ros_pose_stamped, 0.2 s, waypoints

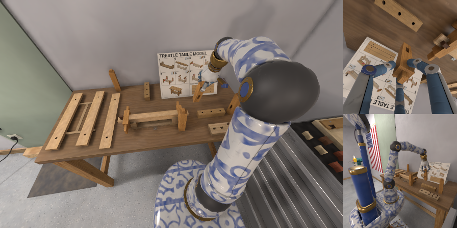R 545 -119 210, 37 0 -93, 0 100 0, 33, tips 0 -19 147, 23 13 148, -24 13 149. Base. Camera 15 140 643, 63 -9 -77, -14 -99 0
pose: {position: {x: 0.5451, y: -0.1191, z: 0.2097}, orientation: {x: 0.002, y: 0.982, z: 0.002, w: 0.190}}
gripper: {position: 0.0333}
thumb: {thumb_x: 0.0000, thumb_y: -0.0194, thumb_z: 0.1469}
index: {index_x: 0.0233, index_y: 0.0131, index_z: 0.1481}
middle: {middle_x: -0.0243, middle_y: 0.0135, middle_z: 0.1490}
base: {forward: 0.0000, left: 0.0000, turn_left: 0.000}

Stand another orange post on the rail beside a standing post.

pose: {position: {x: 0.5458, y: -0.1190, z: 0.2096}, orientation: {x: 0.002, y: 0.982, z: 0.002, w: 0.190}}
gripper: {position: 0.0183}
thumb: {thumb_x: 0.0000, thumb_y: -0.0199, thumb_z: 0.1468}
index: {index_x: 0.0100, index_y: 0.0110, index_z: 0.1438}
middle: {middle_x: -0.0130, middle_y: 0.0114, middle_z: 0.1456}
base: {forward: -0.0049, left: 0.0079, turn_left: 0.000}
